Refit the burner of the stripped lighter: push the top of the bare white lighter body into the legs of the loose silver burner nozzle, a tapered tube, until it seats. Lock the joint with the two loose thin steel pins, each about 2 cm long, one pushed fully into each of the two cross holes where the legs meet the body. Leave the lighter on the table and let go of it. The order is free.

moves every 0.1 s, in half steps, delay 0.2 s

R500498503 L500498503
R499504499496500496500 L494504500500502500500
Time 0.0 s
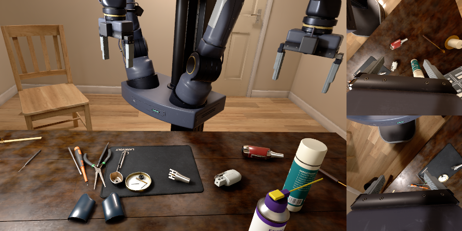C528 R461551439500600500576500436110e448481516 L588546394500600500576500435110e557479466

R497510491486502488500 L486514494499504501500
R493520484474504478500 L471530487496506501500
R491530476462506467460 L458546479496510501460
R488538467454506458460 L447556474496514501460
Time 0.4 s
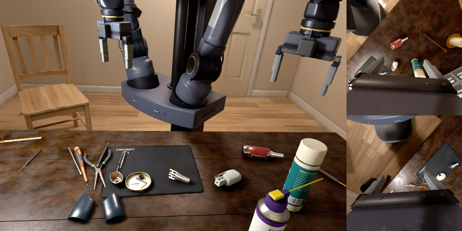C528 R461554437508599490575488435110e445481519 L585549392499600499575500434110e557480466

R487540460449506452460 L441564468494516503460
R487538460447508451500 L440566466494516503473
R486532466451508455460 L445560469494514503500
R485530470456506457466 L450556474494512503500
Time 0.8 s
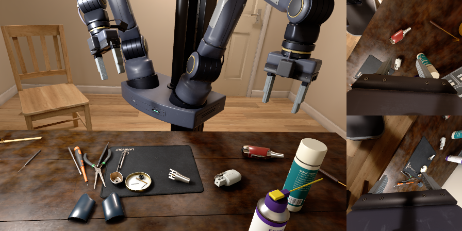C528 R458562429537583457561444444080e434482526 L573563386498600496567499426055e559481461

R484528471457504458500e398552490 L452554477494510503500
R482526473458504460500e383574485 L455554477496510501500
R483526474458504457500e359610486 L459558478496510501500
R482526473456504454500e347650486 L464566482
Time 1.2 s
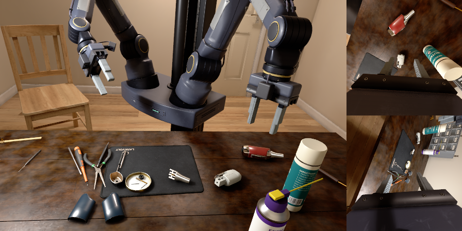C528 R456568423553556437541417461060e420489525 L564573381496600493562497421055e560482456

R481524469453504454500e366674482 L468570484497504500500
R491522459458504460500 L475564488
R509520452468502470500 L483554491
R529516450482500484500 L489540494
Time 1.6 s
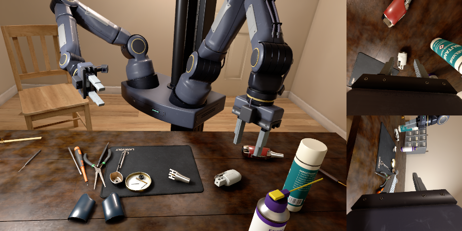C528 R452574415564511424507401492046e387525520 L556589376495600492558496419055e561486445

R538512453 L493526496
R533508465499500499500 L497510500
R522504479
hold
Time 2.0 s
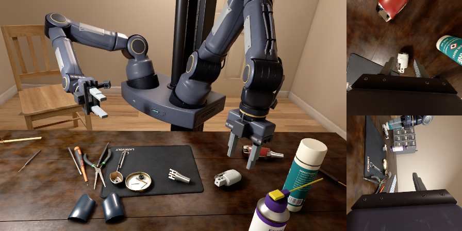C528 R458577406564500423500400500046e385538511 L554595375495600492558496419055e561488441

hold
hold
R500500503
hold
L501496504
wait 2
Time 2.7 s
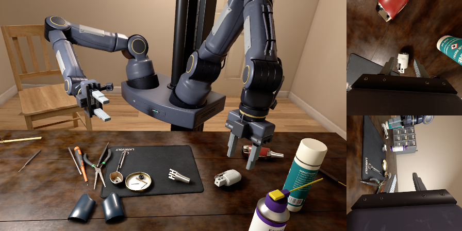C528 R460578404564500423500400500046e386541508 L554595375495600492558496419055e561488441

hold
L497512500
L494526500501498501500
L492540500
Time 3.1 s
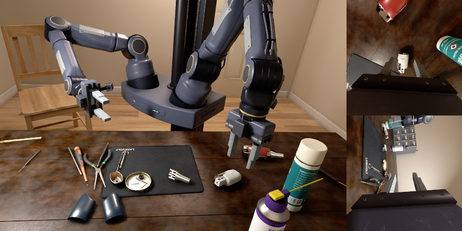C528 R460578404564500423500400500046e386541508 L554595375495600492558496419055e561488441

L492544500
L493540501
L496534501
L497524500
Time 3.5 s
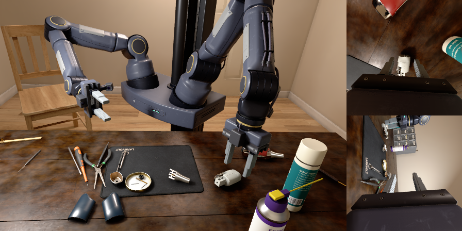C528 R460578404564500423500400500046e386541508 L553604375495600493559497419055e561492435

L500514500
L500506500
hold
hold
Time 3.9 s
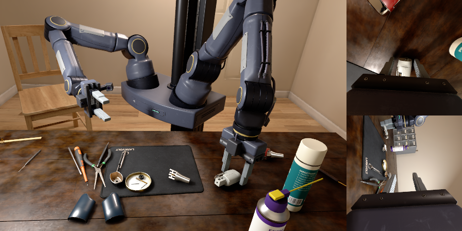C528 R460578404564500423500400500046e386541508 L552609374495600493559497419055e562493432

L500496503
L500496503499498501460
L500498503500498500460
L500498503500500500460
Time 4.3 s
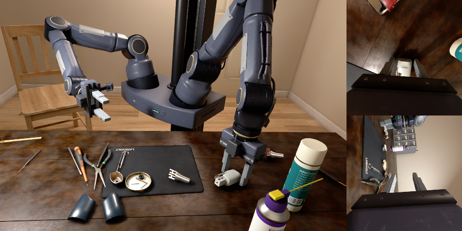C528 R460578404564500423500400500046e386541508 L552609374494600492559497419055e562493433

L500498503500502500460
L501498501500500500462
hold
hold
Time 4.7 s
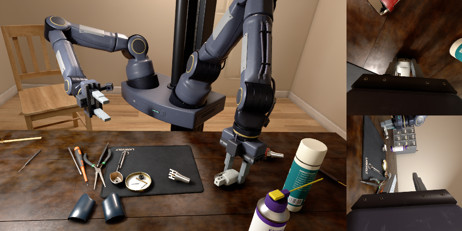C528 R460578404564500423500400500046e386541508 L552609374495600493559497419038e562493432

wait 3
L496482504
L491462506
L480440508500498500500
L467428509500490500500
